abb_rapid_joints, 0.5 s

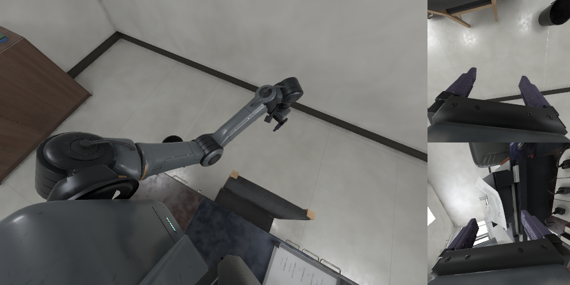R joints -8 101 -75 73 -70 -10 146, -167 -834 1093, -88 -36 -32, 30 12 -95, 94. L joints 41 -11 4 69 -30 -113 32, 620 138 1051, 0 0 -100, 0 100 0, 94. Torso joints 549. Base. Head 50 69. Camera 196 43 1656, 23 28 -93, 76 -65 0
T_ROB_R: MoveAbsJ [-8.3,101.0,-75.4,72.9,-69.6,-9.8,146.1], vmax, fine, tool0;
T_ROB_R: g_MoveTo 94.0;
T_ROB_L: MoveAbsJ [41.1,-11.3,4.3,69.3,-29.8,-113.2,32.0], vmax, fine, tool0;
T_ROB_L: g_MoveTo 94.0;
Set_torso [548.7];
Set_base [0.0,0.0,0.0];
Set_head [49.8,68.8];

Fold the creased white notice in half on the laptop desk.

T_ROB_R: MoveAbsJ [-11.7,92.5,-77.6,65.8,-68.1,-17.0,147.3], vmax, fine, tool0;
T_ROB_R: g_MoveTo 54.0;
T_ROB_L: MoveAbsJ [41.2,-11.2,4.3,69.2,-29.8,-113.1,32.0], vmax, fine, tool0;
Set_base [-0.1,-0.1,0.0];
